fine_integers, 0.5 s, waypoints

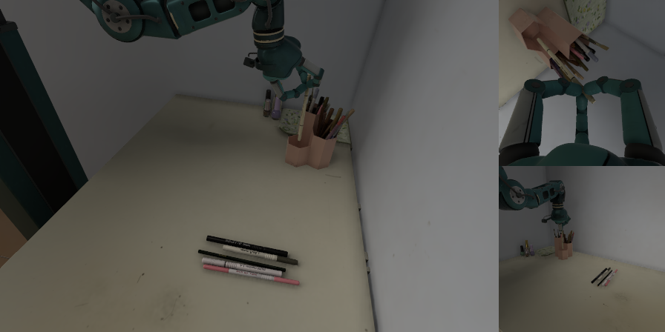R 674 138 226, 63 44 -64, 52 38 77, 5, tips 0 -9 135, 11 6 136, -10 6 137. Camera 653 -484 479, -13 76 -64, 98 21 5
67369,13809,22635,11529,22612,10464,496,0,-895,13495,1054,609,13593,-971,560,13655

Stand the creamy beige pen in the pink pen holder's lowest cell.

69096,15002,17148,11933,23447,9358,0,0,-746,13439,50,306,12805,-276,-137,13054
